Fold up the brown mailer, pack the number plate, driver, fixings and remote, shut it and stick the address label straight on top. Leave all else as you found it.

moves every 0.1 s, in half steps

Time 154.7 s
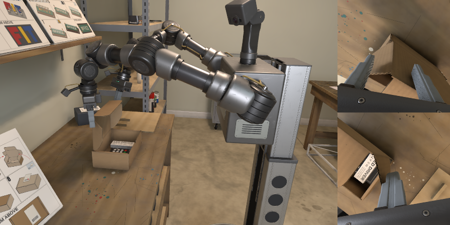C520 R437605561474594477432499573000e502520615 L425603498503600502471499596065e483531472

hold
L501502498500498500500
R506500495496508499500 L508502502501486498500e501492484
R513500491494514498500 L515500505502476499500e501484471
R517500491492518498500 L513498504502482501500
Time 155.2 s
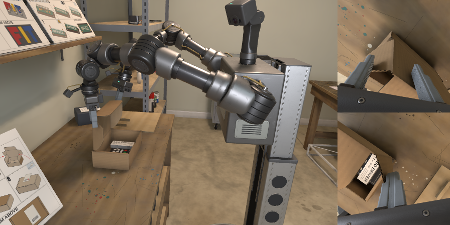C520 R438605560473593476436501577000e502521616 L427603498503600503463499593065e483529469

R518500489492520498500 L508498500502490501500
R522504484489522496500 L508500500504490501500
R527506481487522496500 L512502502506484502500
R521504486492516498500 L516502503506480502500
R511502491496508499500 L518500501506478502500e500486454
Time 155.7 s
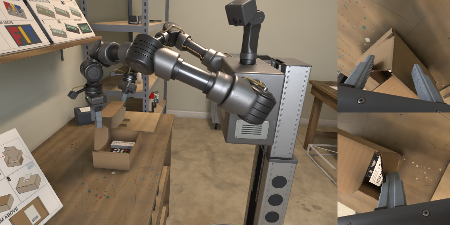C520 R443606556470592473452510587000e503522619 L430604499501600507449495586065e482528460

R516508488494508498500 L520504502510478503500
R526516483493514496500 L520506502513480506500
R521514486495510496500 L522508503513482506500
R511508493496504499500 L523510501513484506500
R512514495496508499500 L527516500517488512500
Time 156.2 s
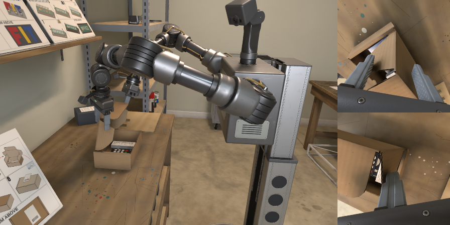C520 R448609553470591471459515590000e503524621 L436606499493598517436483575065e481528443

R523526492494514498500 L533522502522492517500
R528532490489520496500e497518510 L536526499523500520500
R526536491485526495500 L533532495523506522500e507548408
R522542496485530493500 L531538495520510525500e509552417
R518544497483532493500 L528542496516510528497
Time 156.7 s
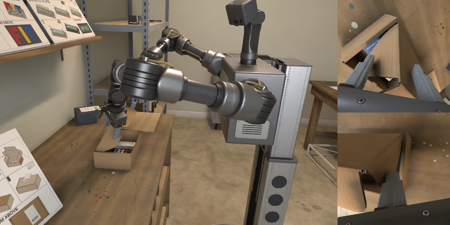C520 R454617552468589469477525594000e502530624 L443612498475591535443458570066e483538418

R512544495483530495500 L526544497516510530509
R509540497485526495500 L520540498512510529500
R505524497490518497500 L511528497507506517500
hold
L500506500498502499500
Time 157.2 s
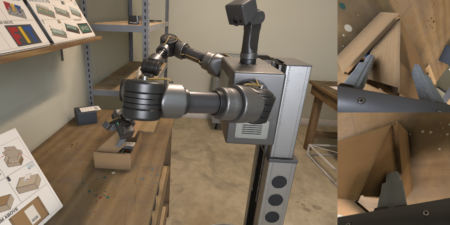C520 R456625551464587466497535594000e501537627 L448619498461580545457441568066e485548408

L500504500
hold
hold
R518482510 L501504498490506499500
R538466518 L502502494484514499500
R564458517 L502502492479520502500
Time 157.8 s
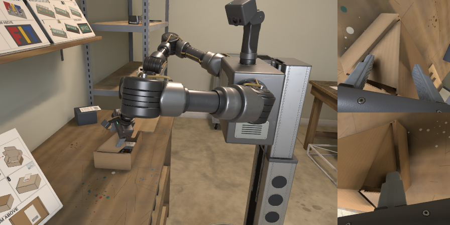C520 R460621553464587466497535594000e504535629 L448619497463583543460445573066e485546409

R580460504e529458515 L502504494480522502500
R581460481e517450493 L500504494480522502500
R571466459e498454466 L499504491482520503500
R543480434501498498500e476460434 L498504493489514503500
R514494414
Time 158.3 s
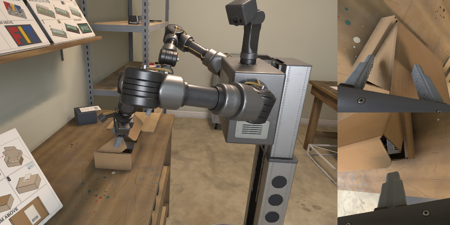C520 R477613548464587466497535594000e506524625 L448619496467587536475455586066e484542413

R490506405 L501502498498500499500
R477516411
R472520435
R473520458
R476526482 L502502501498502499500
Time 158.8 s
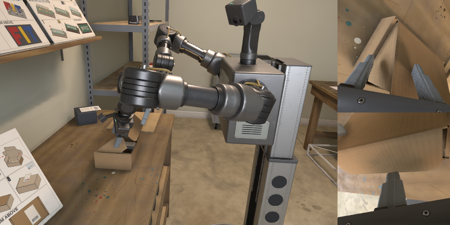C520 R473616527465587466496535594000e495525604 L448620496468588536475456586065e483542414

R478532495e487526496 L502504501498504499500
R479530502e491522503
R480522502 L502504499499502502500
R482518503 L502504499501502502500
R484516504 L502506499502504501500
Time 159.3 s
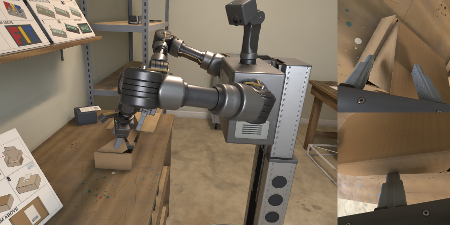C520 R468622526465587466496535594000e493531604 L448620496468588536478456587065e484542413

R493520502 L504510499504506501500
R500524500 L509516499505508504500
R504526499 L509520499505508506500
R504524499 L509522499505510506500
R504522499 L509522499505510506500
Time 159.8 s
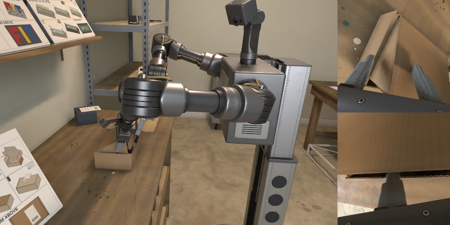C520 R467629526465587466496535594000e491536604 L450624496467585542485451586065e485548409

R504518501 L507518498503510503500
R502512501 L504512499
hold
hold
L500502500500500500500
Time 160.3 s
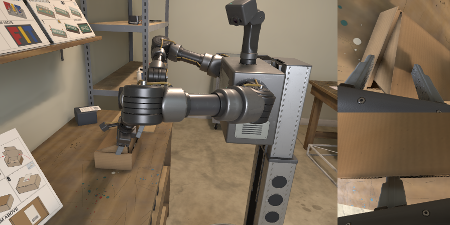C520 R468631526465587466496535594000e490538603 L451627496468583545490450586065e485551406

hold
R500500500 L502502501
R506498500 L506506502499500502500
R516492501 L510512501501502502500
R534470511 L510520501503508503500
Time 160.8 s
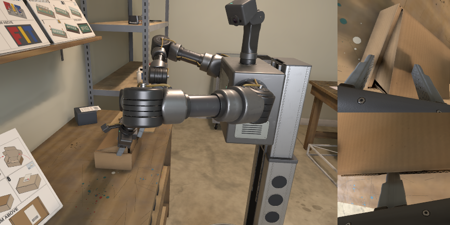C520 R470630527465587466496535594000e490538603 L452628496467582546491448585065e485552406

R544448528498502499538e525448527 L507526498503512505500
R524442560493510502500e541454571 L504528499502514507500
R495448592486520504500e557480616 L502528499502514507500
R476460612482526503500e568506638 L500524500501512504500
R466468617480526502500e581520640 L499520502499510502500
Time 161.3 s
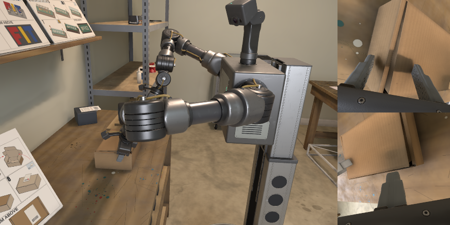C520 R472618544458583463507543590000e502531625 L453634496469580552503446584065e487559402

R461476614480524502500e587532627 L500516500499508502500
R456482610480524502500 L500514500
R451492611480524504500 L500512500500502500500
R444500613478524504500 L500510500
R443504610479524502500e574550565 L500508500
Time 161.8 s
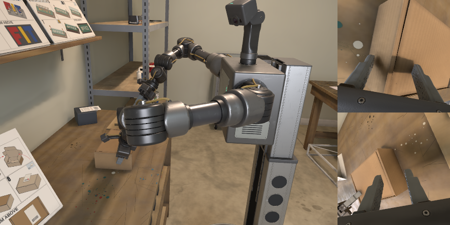C520 R458614577447574458526561575038e525543654 L453637496470579553507446584065e487562401

R444504608479524502500e566540550 L501504498
R444506608478522504500e557540538 L501494498
R443506610476522503500e553536533 L501480498
R446504609476522503500 L499464502
R446504609476520503500 L497456503498500499460e498462506
